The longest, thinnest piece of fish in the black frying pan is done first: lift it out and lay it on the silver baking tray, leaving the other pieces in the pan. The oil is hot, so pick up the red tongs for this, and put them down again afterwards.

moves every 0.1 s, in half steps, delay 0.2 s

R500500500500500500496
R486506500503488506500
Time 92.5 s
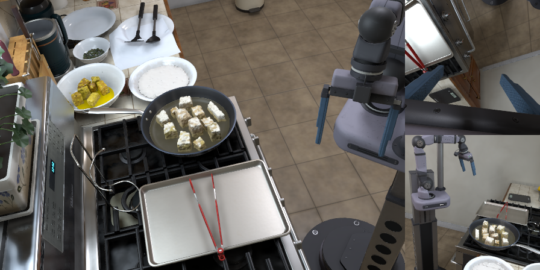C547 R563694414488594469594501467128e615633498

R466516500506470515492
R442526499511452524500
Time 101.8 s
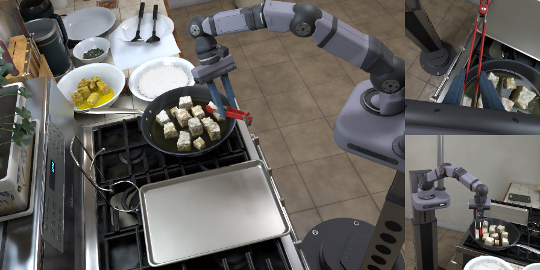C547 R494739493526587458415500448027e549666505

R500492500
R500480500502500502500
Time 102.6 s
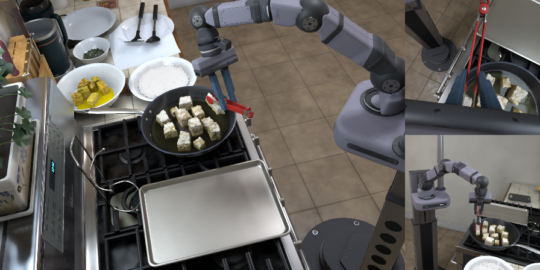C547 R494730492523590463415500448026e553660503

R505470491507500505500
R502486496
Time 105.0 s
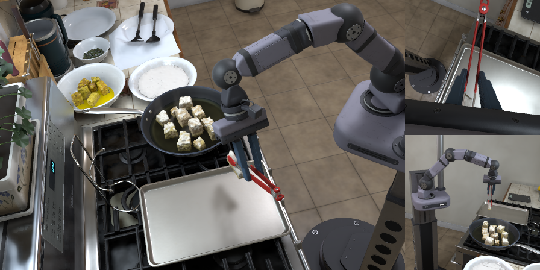C547 R509725417519590461410500457025e565650473

R502544480494506497500
R501530490496504498500
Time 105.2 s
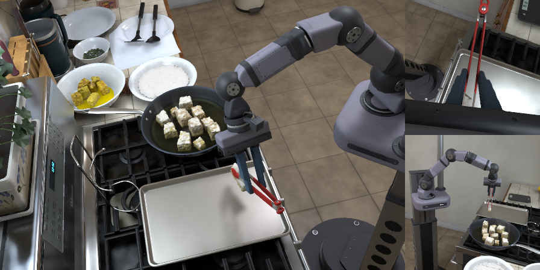C547 R510731412518588457408500460025e565651472

R500520496498502500510
R500508500500500500507
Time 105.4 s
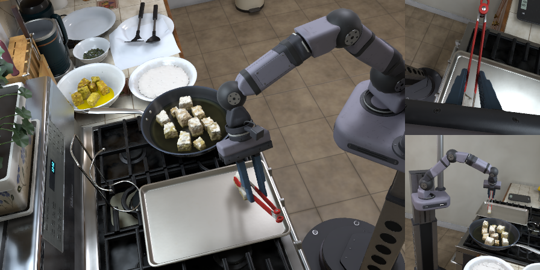C547 R510736409518587454407500462025e564652471

R500502500500500500500
R500498500500500500497
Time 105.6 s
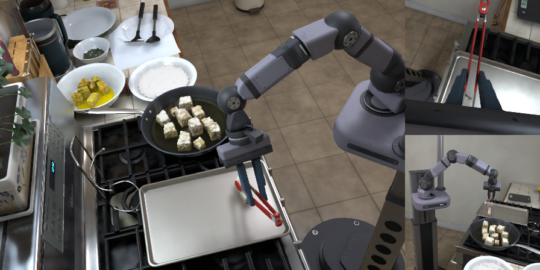C547 R510739409518587453407500463034e563652471

hold
hold
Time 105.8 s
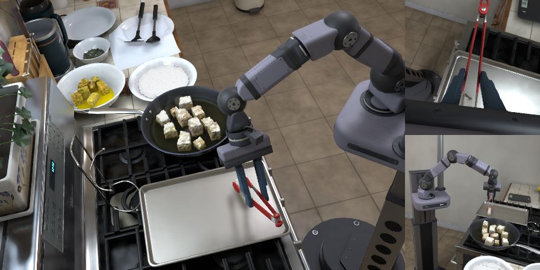C547 R510739409519587454407500463034e563652471

hold
hold
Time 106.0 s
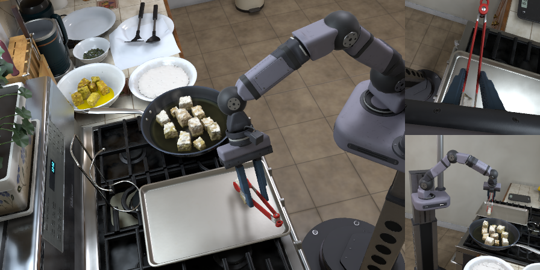C547 R510739409519587454407500463032e563652471

hold
hold
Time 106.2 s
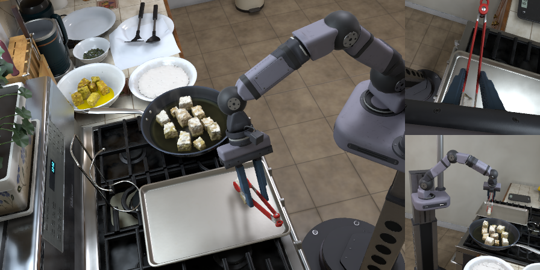C547 R510739409519587454407500463032e563652471

hold
R500490496508500503500
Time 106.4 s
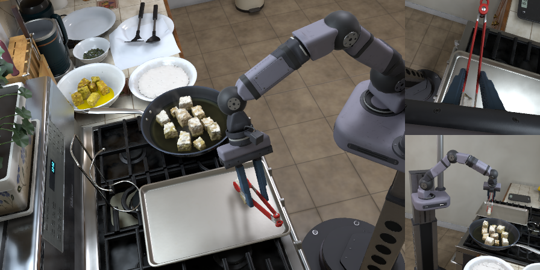C547 R510739409519587454407500463032e563652471

R501482492515500508500
R497478490523502511500
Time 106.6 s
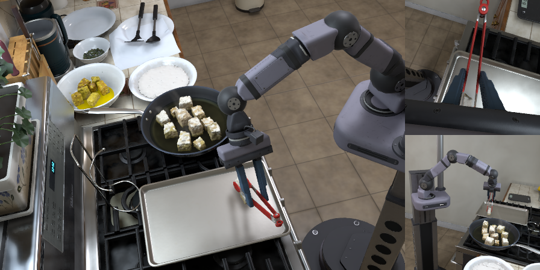C547 R510739409519587454407500463032e563652471

R489482491527504511500
R468500500525508513500
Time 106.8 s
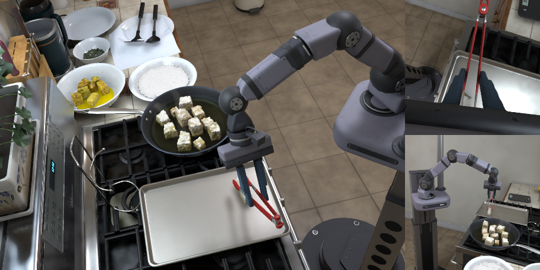C547 R510737408516590459407500463032e565652469

R446522510521510513500
R436532514521512513500
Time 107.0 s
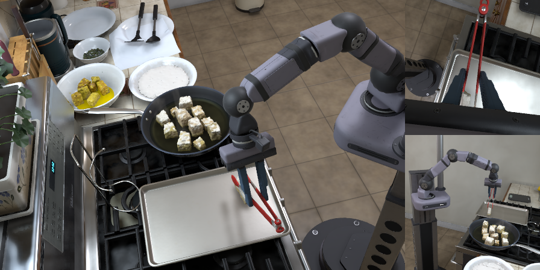C547 R509735407512594468407500464032e566652466

R434536516520512515500
R438536515518512514500
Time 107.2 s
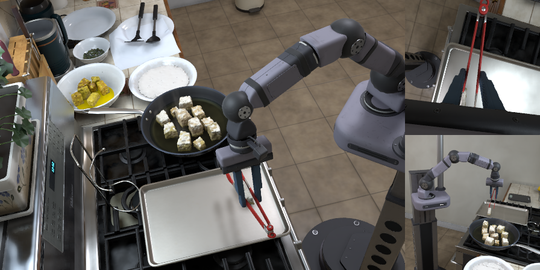C547 R504737408506597475405498468032e564655464

R442538515517510512500
R452540512515508512500
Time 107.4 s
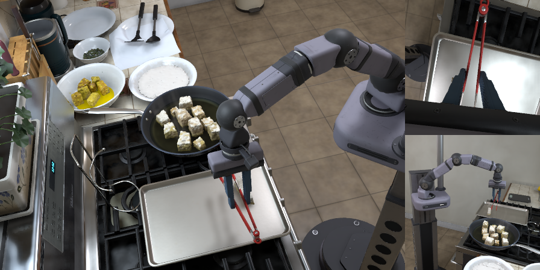C547 R496741410500599483404496472032e560660461

R463542508511508509500
R475538505507506507500
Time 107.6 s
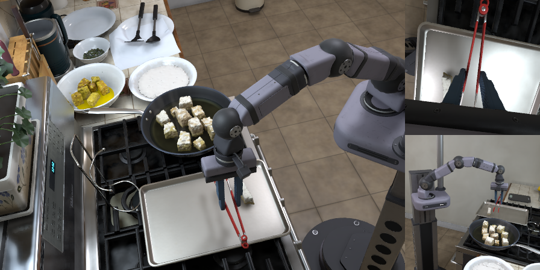C547 R490745411496599490403493475032e557665459

R483532504505502505500
R490522503
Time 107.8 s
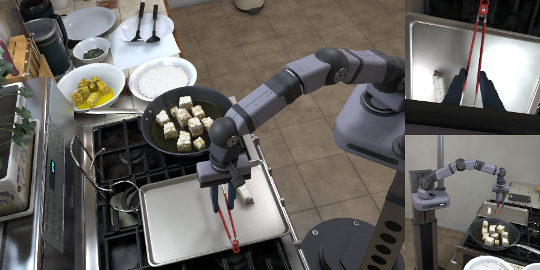C547 R486750412492600495403491478032e555669457

R496514500502500502526
R498508500
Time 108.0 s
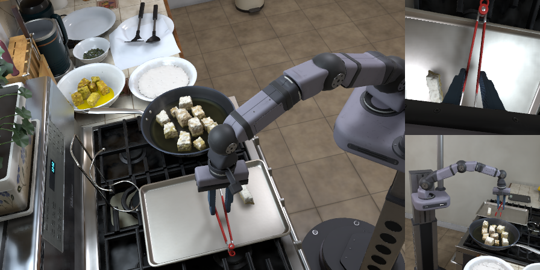C547 R484754413490599497403490479032e554672456

R500502500
hold
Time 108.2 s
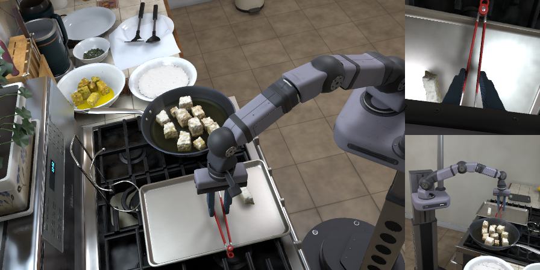C547 R483756413490599498403489479036e554672455

hold
hold
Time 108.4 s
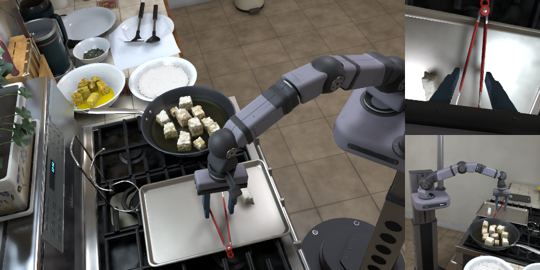C547 R483756413489599498403489479058e554673455

R504482500
R506462503500502500504
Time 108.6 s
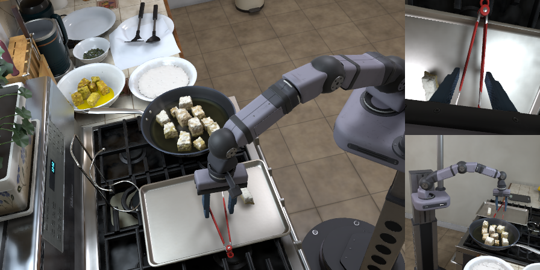C547 R483756413489599498403489479058e554673455

R510442503498500502500
R513430506496500503517
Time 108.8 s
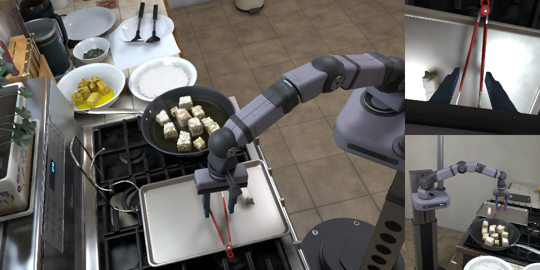C547 R483754413489599498403489479058e554672455

R519434510493500509500
R524446515488500515500
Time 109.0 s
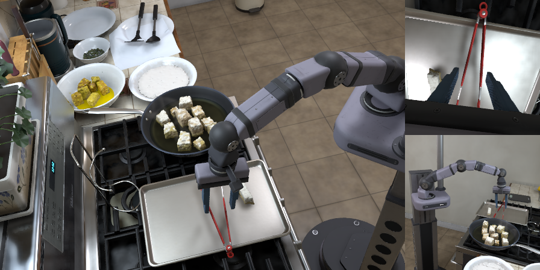C547 R484748413489599497403488479062e556668456

R530454520485498520519
R536456522483498524500
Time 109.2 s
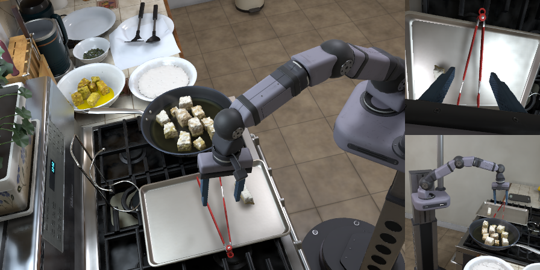C547 R486741414485599495403484480078e560661459

R540456523481498524519
R541458525481498526500
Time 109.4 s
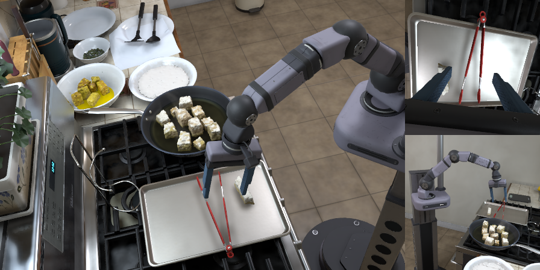C547 R489736416477597489405476480098e568651465

R537462525483498524511
R532468520486498518500
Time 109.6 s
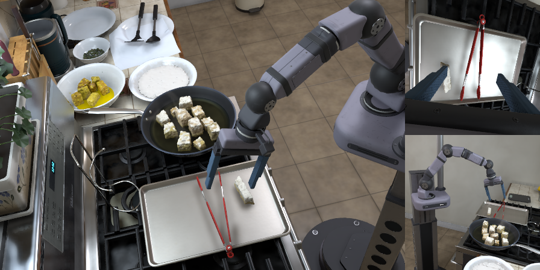C547 R493731419468593482408465482117e578643471

R520478515490500513500
R509490507
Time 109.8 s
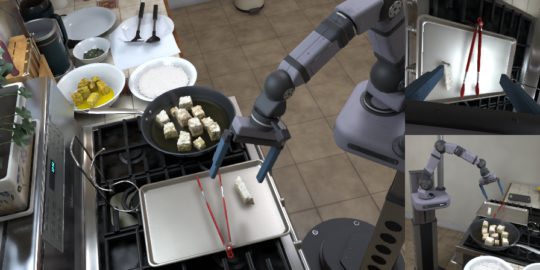C547 R497726421459588475412454484128e587637477

hold
hold
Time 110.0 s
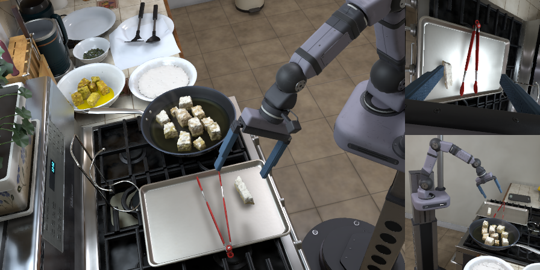C547 R500723423454584472415449486128e593635481

hold
hold
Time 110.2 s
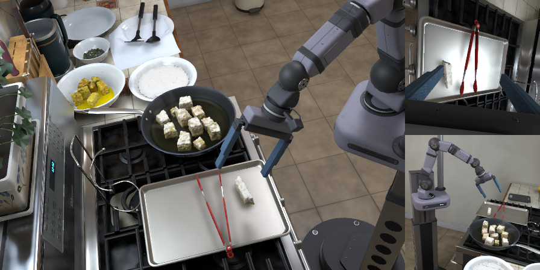C547 R500723423454584471415448486128e594635481

hold
hold
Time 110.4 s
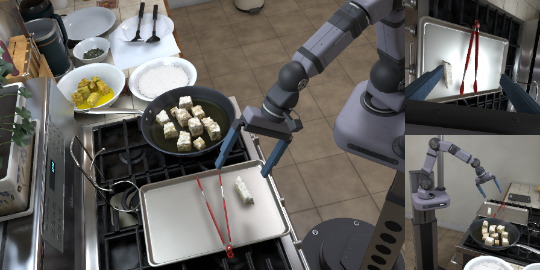C547 R500723423454584472415449486128e593635481

hold
hold
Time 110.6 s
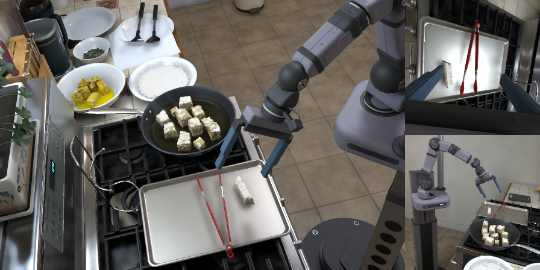C547 R500723423454584472415449486128e593635481

hold
hold
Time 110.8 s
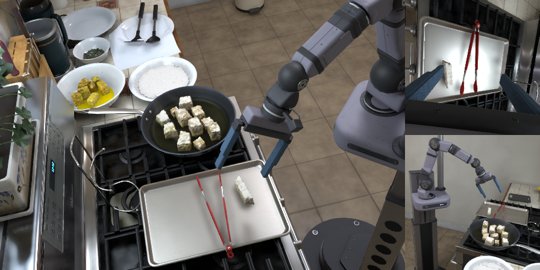C547 R500723423454584472415449486128e593635481

hold
hold
